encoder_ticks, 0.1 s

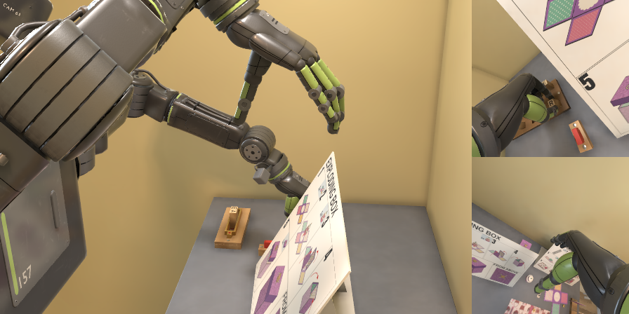R joints 133 3 -84 80 -85 97 -103, 419 81 1259, 0 0 -100, 100 0 0, 96, tips 15 -12 123, 21 106 124, 4 106 125, -13 107 122, -28 104 102. L joints 84 94 -105 99 78 -34 13, 416 526 848, -1 1 -100, -100 -4 1, 4, tips 15 -33 124, 16 -59 125, 7 -44 70, -10 -40 62, -21 -40 56. Torso joints 396. Base. Camera 494 -648 1504, -17 91 -38, 98 18 -2
3563,2083,1094,2955,1080,3156,880,96,15,-12,123,21,106,124,4,106,125,-13,107,122,-28,104,102,3003,3116,859,3169,2939,1664,2193,4,15,-33,124,16,-59,125,7,-44,70,-10,-40,62,-21,-40,56,396,0,0,2048

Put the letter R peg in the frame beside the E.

3563,2083,1094,2955,1080,3156,881,96,15,-12,123,21,106,124,4,106,125,-13,107,122,-28,104,102,3017,3131,885,3182,2953,1625,2178,0,16,-44,121,18,-48,122,7,-44,67,-10,-40,59,-21,-40,54,396,0,0,2048
